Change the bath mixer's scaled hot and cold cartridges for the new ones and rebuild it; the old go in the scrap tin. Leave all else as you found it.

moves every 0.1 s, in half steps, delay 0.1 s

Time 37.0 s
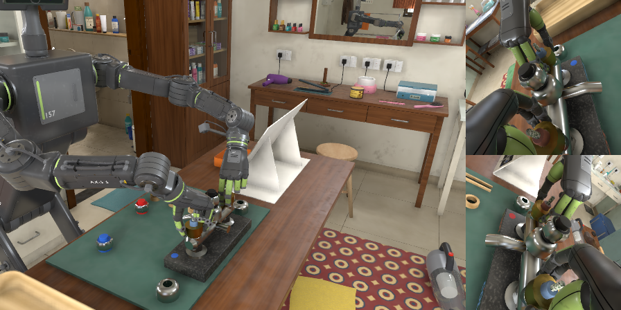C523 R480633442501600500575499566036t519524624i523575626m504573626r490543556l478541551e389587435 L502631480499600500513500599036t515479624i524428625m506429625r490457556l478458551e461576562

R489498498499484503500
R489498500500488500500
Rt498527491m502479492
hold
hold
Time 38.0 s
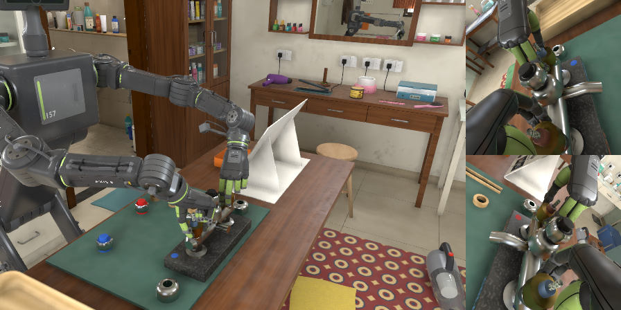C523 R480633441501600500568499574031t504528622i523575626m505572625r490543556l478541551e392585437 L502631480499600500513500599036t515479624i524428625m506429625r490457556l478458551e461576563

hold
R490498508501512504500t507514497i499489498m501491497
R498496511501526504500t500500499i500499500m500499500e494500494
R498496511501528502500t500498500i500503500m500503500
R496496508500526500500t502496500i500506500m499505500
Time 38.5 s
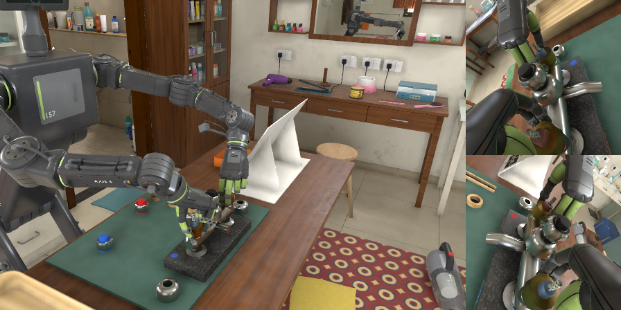C523 R480633441500600500574500567032t502526622i524575626m505572626r490543556l478541551e390585436 L502631480500600500513500599036t515479624i524428625m506429625r490457556l478458551e461576563

R496498506500530500500t506488502i500512500m500510500r500499502l500499501
R498498505500532500500t510486502i500507500m501510500r500498506l501498505
R498496505500530500500t513487502i500502500m501506500r500499504l500499504
R497496503499524498500t508495501r500499503l500499503
Rm501499500r500499505l500499504
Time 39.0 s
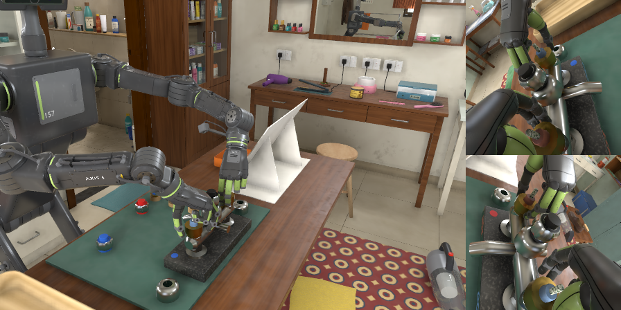C523 R480633442499600500590501544058t511511624i523584626m505583626r490541560l479540554e385587431 L502631480500600500513501599036t515480624i524428625m506429625r490457556l478458551e461576562

R498498501500504500500t501502500l501499504
Rl501500504
R497496503r500500502
hold
Rt500506500i500495499m500493499
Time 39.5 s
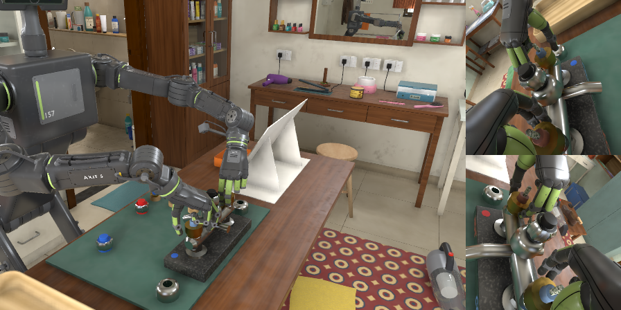C523 R480633442500600500592500539057t515511624i523583626m506582626r490540565l479539559e384588431 L502631480500600500513500599036t515480624i524428625m506429625r490457556l478458551e461576562

R499498503t500512500i500489499m500487499
R499500503500498500500t500512501i500488500m500488500
Rt500511500i500488500m500488500
R496500501500498500500t500499500m500499500
R494500500500488500500t501512497i499497499m500494497r500500499l500500499
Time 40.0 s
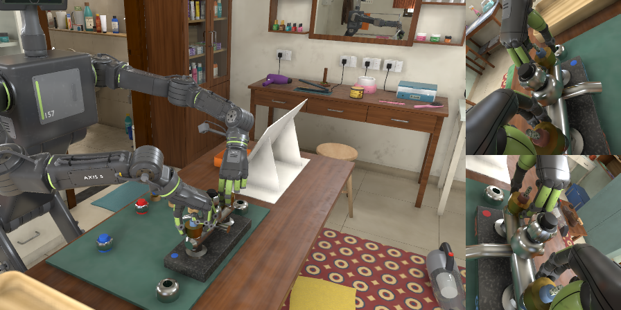C523 R480633442500600500592500540038t515518625i524571626m506572626r490540566l479539559e384588431 L502631480500600500513500599036t515480624i524428625m506429625r490457556l478458551e461576562

R489500498500474500500t502526493i499492497m499488495r500500497l500500497 Lt502466488
R488500496500468500500t503536488i498486495m499483493
R488500496500470500500t501532489i498483495m500481493r500500497
R489498498500480500500t499532489i498479494m500479492r500500497l501501498
Rt497530490m500478492l501501498
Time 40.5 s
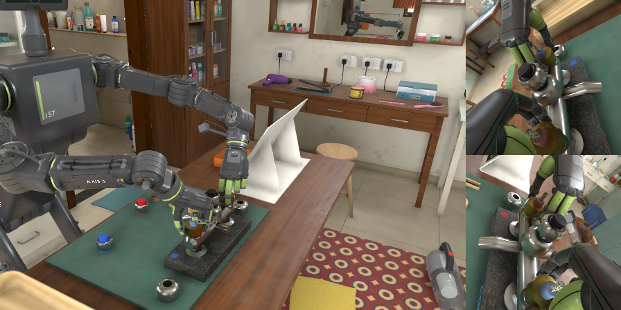C523 R480633442501600501581499559035t520523624i523574625m505573625r491540562l479539557e386587433 L502631480500600499513501599036t515479624i524428625m506429625r490457556l478458551e461576562

Rt495530490r500500497l501501498
Rr500500497l500500498
R489498500498496501500
R489498500498492501500t494530489r499501498l500500498
R489498500499488503500
Rt493530490m502478492r499501498l500501498
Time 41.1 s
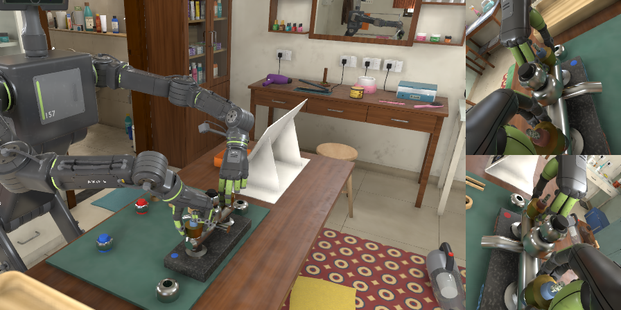C523 R480633442501600500579499561035t520523624i523574625m504573625r491540558l479540553e387587433 L502631480500600499513501599036t515479624i524428625m506429625r490457556l478458551e461576563

hold
R489500498500496500500t491530489r500501499
hold
hold
R489500498499490503500t490530489i499479495r500502499l500501499
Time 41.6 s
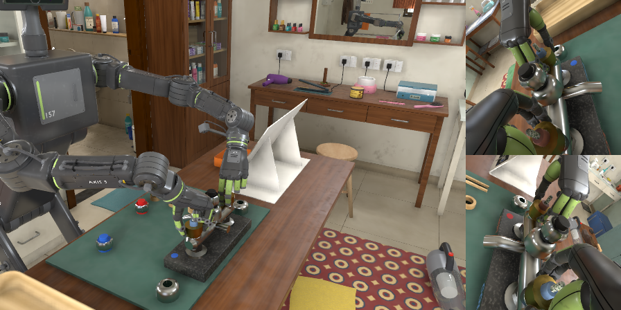C523 R480633442501600501577499563035t520523624i523574625m505573626r490541556l478541551e388587434 L502631480500600499513501599036t515479624i524428625m506429625r490457556l478458551e461576563

R487500498499486503500
R487500498498488501500
Rt489530489
hold
hold
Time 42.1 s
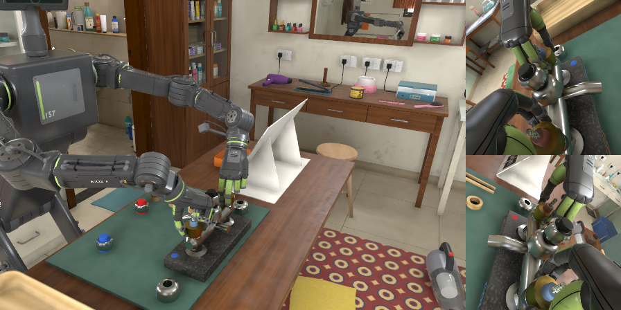C523 R479633442501600500574499568035t519523624i525572625m505574626r490543556l478542550e389586435 L502631480500600499513501599036t515479624i524428625m506429625r490457556l478458551e461576562

R492500495499492503500t488530489i497482495
R492500495499486503500
R492500495498488501500 L497498503
hold
hold
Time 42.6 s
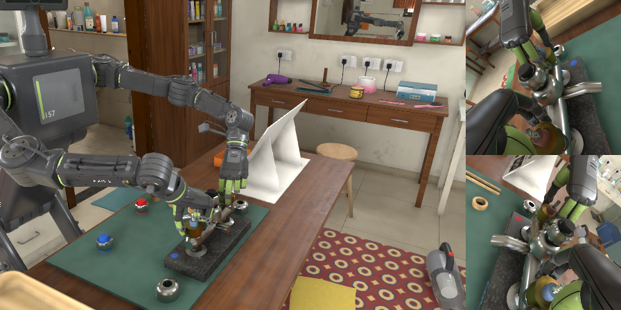C523 R479633442500600501570499571035t519523624i524572625m505574626r490543556l478542550e391585437 L502631480500600499513501599036t515479624i524428625m506429625r490457556l478458551e461576562

R491500493498490501500t487530489m501476490
R491500493498486501500
hold
hold
R491500493498488501500
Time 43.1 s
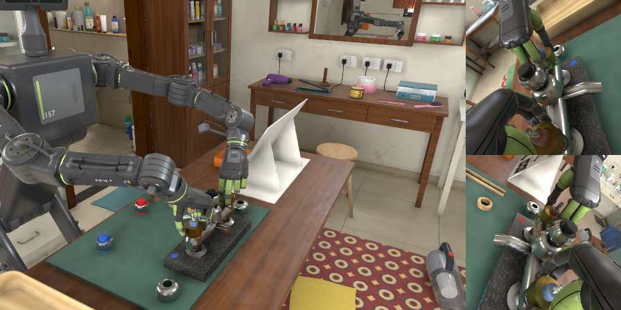C523 R479633442500600501567500574034t519523624i524572625m504574626r490543556l478542550e392585438 L502631480500600499513501599036t515479624i524428625m506429625r490457556l478458551e460576562

R491500493498484501500
R491500493498488501500
hold
hold
R493500492497488499500
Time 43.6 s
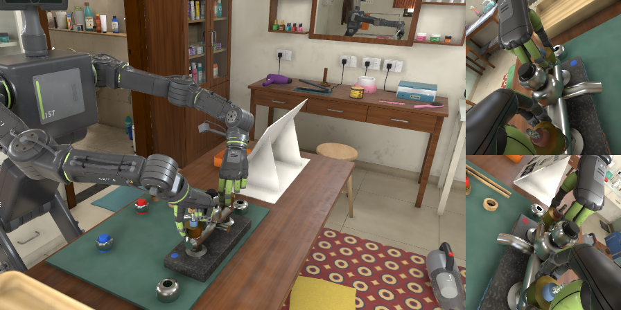C523 R479633442499600501563500578034t519523624i524572625m504574626r490543556l478542550e394583440 L502631481500600499513501599036t515479624i524428625m506429625r490457556l478458551e460576562

R493500492497482499500
R491500493497486499500
hold
hold
R499500496498512501500
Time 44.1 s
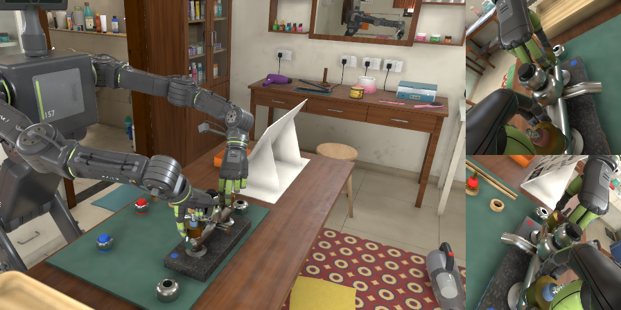C523 R479633442500600500557500582034t519523624i524572625m504574626r490543556l478542550e397581443 L502631481500600499513501599036t514479624i524428625m506429625r490457556l478458551e460576562

R507500502498524501500
R507498502499518498500
Rt488533488i498487497m501479492
hold
hold
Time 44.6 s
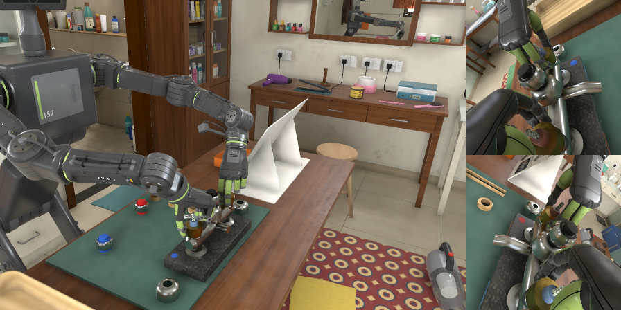C523 R480633443499600500567501574035t516520624i525568625m506572625r490543556l478542550e394584440 L502631481500600499512501599036t514479624i524428625m506429625r490457556l478458551e460577562

L498498507502488499500
L498498511502474499500
L497500514502468499500
L497500516501470502500t507468489i497521494m499520492
L499500515501480502500
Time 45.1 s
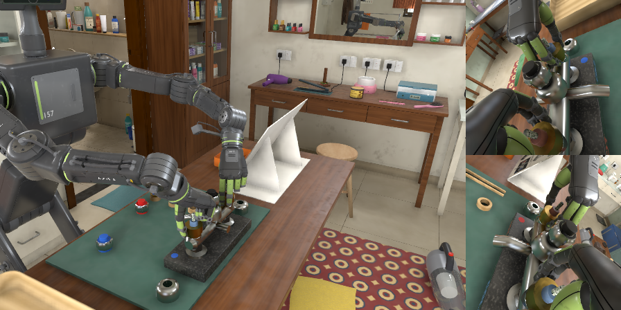C523 R480633443499600501567501574035t516520624i526568625m507572625r490543556l478542550e394584440 L501631481501600499495501600035t508477623i524428625m506426626r490457556l478458551e462576568

Lt512470491i497522494m499523492
Rm500480492
Lt515470491
hold
Rt489535487m499481493 L503500514503492501500
L505500515503486501500t515470490i496523493m499524491
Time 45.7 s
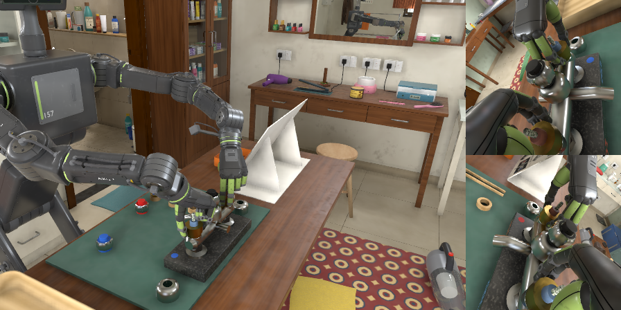C523 R480633443499600501567501574035t516520624i526568625m508572625r490543556l478542550e394584440 L501630481500600498489502599035t508476623i525427626m507425626r490457556l478458551e463575571

hold
Lt517470490m498525490
hold
Lt518470490
hold
L507500514504490499500
L510500516504484501500t518469489
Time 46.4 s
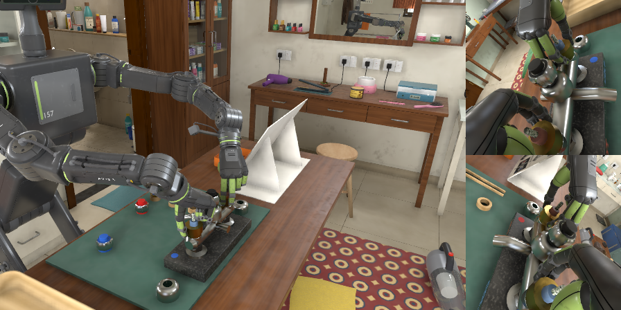C523 R480633443499600501567500574035t516520624i526568625m507572625r490543556l478542550e394584440 L501630481500600498486502599035t510476623i526427626m506425626r490457556l478458551e463575571

L508500516503486501500
Lt519469489i494525492
hold
hold
L508500516502488499500e503488503
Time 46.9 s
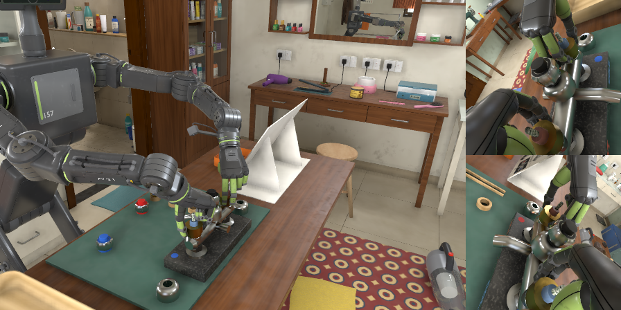C523 R480633443499600501567500574035t516520624i526568625m507572625r490543556l478542550e394584440 L502630481500600499481501598036t511477624i525427626m506425626r490457556l478458551e463574572

L512502517502484499500t508471490i497525493
L513502519502486499500t504472490
Lt490475490i498520494m501522492
R504498499
L516500520
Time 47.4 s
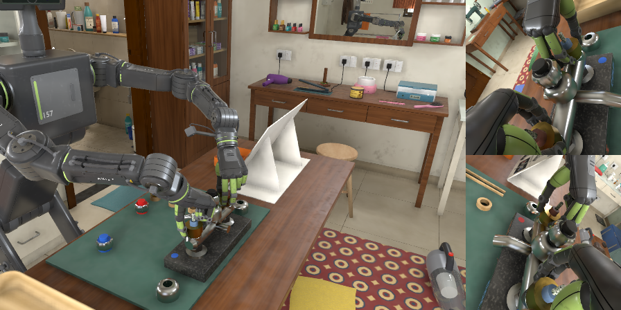C523 R480633443499600501567500574035t516520624i526569625m507573625r490543556l478542550e394583441 L501630481500600498476501597029t529471623i524428626m505425626r490457556l478458551e463573572

L515500518t494481494i498515496m499517495
Rt491534488i496487496m499480492 L510500509t498493499i499506499m499506499
L505498502504498499500t500501500i500499500m500499500
L505500502502506499500t500503500i500497500m500497500
L505500502500516500500t500504500i499495500m500495500
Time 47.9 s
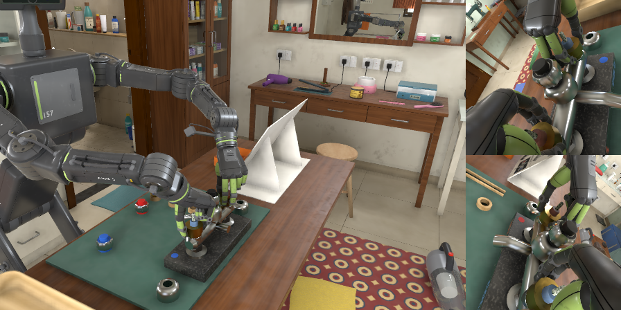C523 R480633443499600500567501574035t516520624i525568625m507572625r490543556l478542550e395583441 L501630481500600499474501597032t529473623i525427626m506424626r490457556l478458551e463572571

L504500501500524500500t493516501i499489499m500490499r500502504l501502502
L502498499500528500500t489518501i499490499m500492499r500501504l500501503
L500498500500530500500t487515501i500494500m500498499r500502507l501502506
L500498500500530500500t492504500i500501500l500500504
R504498499 L502498499500526500500m500503500r500500504
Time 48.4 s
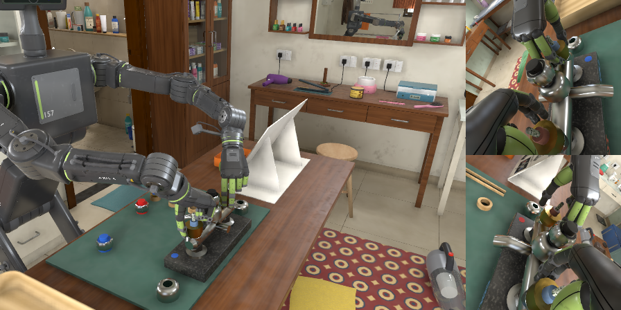C523 R480633443499600500567501574035t516520624i525568625m507572625r490543556l478542550e395583441 L502630481500600500496500600061t519490624i524415625m506414625r490459560l478460554e462576567

L499498498501520502500t499497500r500500502l500500502
Lr500500502
L499498503500504500500t499499500
Lr500500502l500500501
hold
